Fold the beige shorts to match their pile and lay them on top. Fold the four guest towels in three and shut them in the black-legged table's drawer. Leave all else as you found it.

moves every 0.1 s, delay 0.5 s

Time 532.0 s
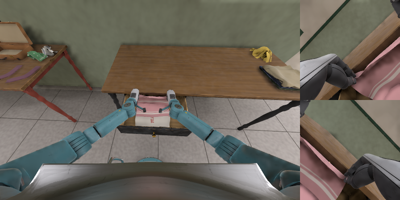C555 R534655367502587550502450587000t516541623i522550626m505539620e578606267 L476655369502586550497550414000t514463624i521452625m505453624e429605270 E500555

R500504500 L500502500
R500507499 L500503499
R500508499499500500500 L499504499499500500500
R500507499 L499504499
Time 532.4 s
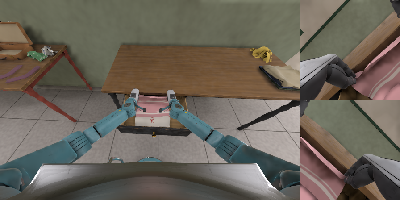C555 R535655368502586551502449586000t516541623i522550626m505539620e578606267 L476655369502586550497550414000t514463624i521452625m505453624e429605270 E500555

R500508500 L499504500
R500508499 L500504499
R500505495497500501500 L500504495498500500500
R500503491495500501500 L499504491495500500500
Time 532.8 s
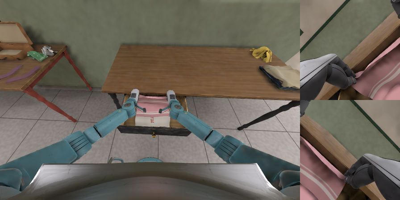C555 R535657367502586550502450586000t516541623i522550626m505539620e577606267 L476655369502586550497550414000t514463624i521452625m505453624e430605270 E500555

R500503490494500500500 L499504489493500501500
R499503489494500500500 L499504489493500501500
R499502489493500500500 L499504490494500500500
R500502490494500500500 L498504491494500500500
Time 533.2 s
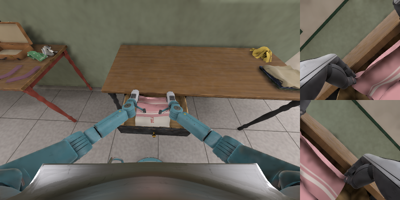C555 R534660367502587549503451587000t516541623i522550626m505539620e576607267 L476657369502587549498549413000t514463624i521452625m505453624e430606269 E500555

R500501494496500500500 L499503494
hold
R500500500 L500500499
hold
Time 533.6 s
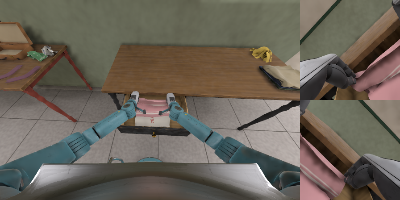C555 R534661362501591542503458591000t516541623i522550626m505539620e579607266 L476659364501591541497541409000t514463624i521452625m505453624e427606268 E500555

hold
hold
R499503496498500500500 L499504496497500500500
R499506491495500500500 L499507492494500500500
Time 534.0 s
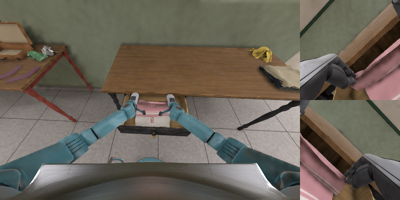C555 R534661360501593537503463593000t516541623i522550626m505539620e579606266 L475660362501593537497538407000t514463624i521452625m505453624e427605268 E500555

R499507489493500500500 L499508490493500501500
R500507490493500500500 L499508489494500501500
R499507490494500500500 L499509489494500500500
R499508490494500500500 L498509490494500500500
R499509490494500500500 L499510491494500500500
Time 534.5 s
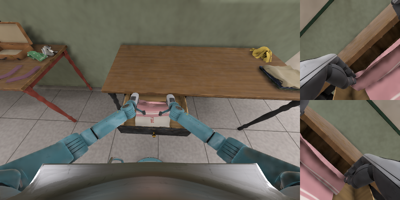C555 R534662359501594535503465594000t516541623i522550626m505539620e580607265 L475661360501594535497535406000t514463624i521452625m505453624e426605268 E500555

R500510491495500500500 L499511491495500500500e498499502
R500511491495500500500 L499512491495500501500
R500511492495500501500 L499511492495500501500
R500510492495500500500e501499501 L499511492495500500500
